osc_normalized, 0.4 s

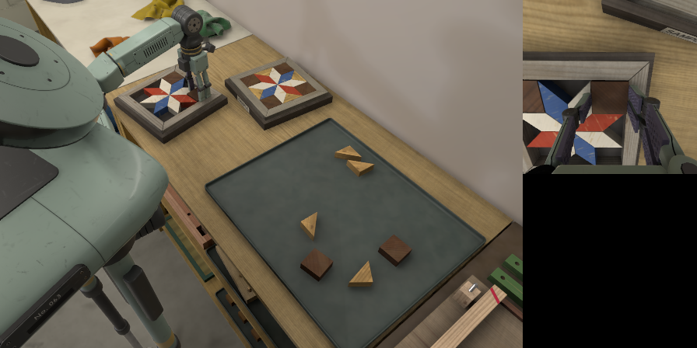R 741 259 60, 0 0 -100, -18 -98 0, 54. Base. Camera -35 -512 882, 54 36 -76, 55 -83 -1

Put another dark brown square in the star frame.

[0.000, 0.000, 0.000, 0.000, 0.000, 0.000, -0.16, 0.000, 0.000, 0.000]
